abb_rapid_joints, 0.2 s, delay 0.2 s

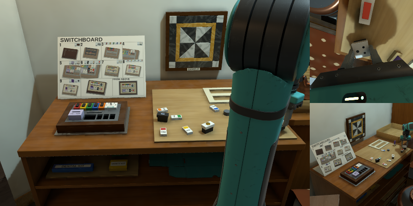R joints 26 -9 123 0 66 23, 485 -210 826, 0 0 -100, 76 66 0, 44. Camera -379 145 1318, 88 11 -46, 12 -99 -1
MoveAbsJ [26.4,-8.9,123.1,0.1,65.8,22.7], vmax, fine, tool0;
g_MoveTo 43.9;

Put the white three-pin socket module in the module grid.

MoveAbsJ [25.9,-9.9,121.9,0.2,67.6,22.1], vmax, fine, tool0;
g_MoveTo 33.8;
